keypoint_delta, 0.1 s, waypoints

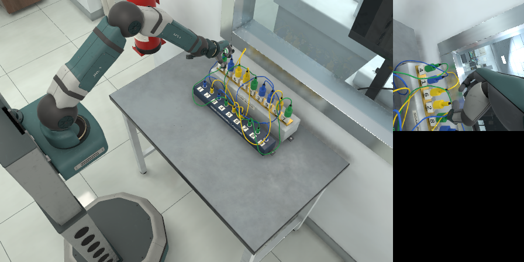R 125 1062 1082, 46 89 -6, 42 -16 90, 15, tips 17 26 106, 17 68 108, 6 44 74. Base. Camera 2125, -1 82 57, 100 1 0

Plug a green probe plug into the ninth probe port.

R488514536544474490531479505t500499500i500499500m500500499 B500500500
